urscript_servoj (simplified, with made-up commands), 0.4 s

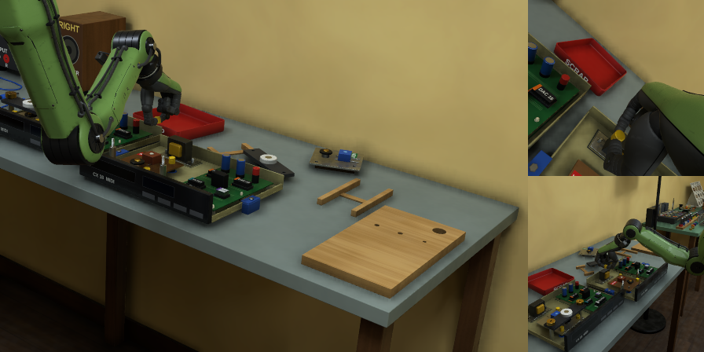R joints 12 11 106 -81 14, 541 -242 75, 2 -5 -100, 97 -22 3, 2, tips 18 34 106, 19 57 107, 6 46 62, -10 44 56. Torso joints 749. Base. Camera -1130 -915 682, 90 23 -37, 28 -96 8
servoj([0.2097, 0.1904, 1.8552, -1.4147, 0.2362])
rq_move(250)
set_thumb([0.018, 0.034, 0.106])
set_index([0.019, 0.057, 0.107])
set_middle([0.006, 0.046, 0.062])
set_ring([-0.010, 0.044, 0.056])
set_torso([0.749])
set_base([0.000, 0.000, 0.0000])

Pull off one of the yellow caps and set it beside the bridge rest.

servoj([0.4520, 0.2059, 1.4736, -1.2740, 0.2297])
rq_move(255)
set_thumb([0.019, 0.042, 0.103])
set_index([0.020, 0.050, 0.103])
set_middle([0.007, 0.046, 0.062])
